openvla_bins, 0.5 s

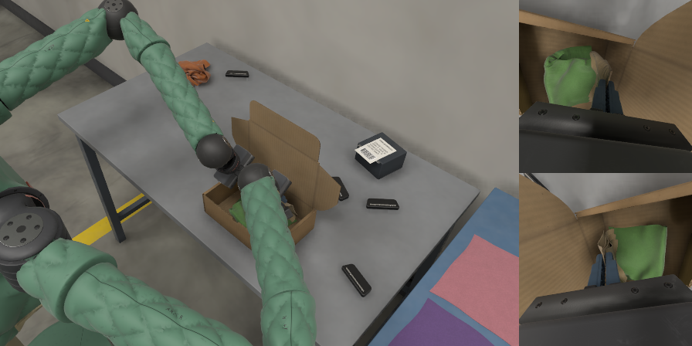R 60 80 1226, 33 29 90, -59 81 -5, 4. L -31 16 1289, 40 34 85, 59 -80 4, 3. Base. Camera 1052, 1 -70 -72

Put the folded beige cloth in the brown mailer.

112 152 131 110 116 140 15 112 152 130 109 115 140 0 128 128 128
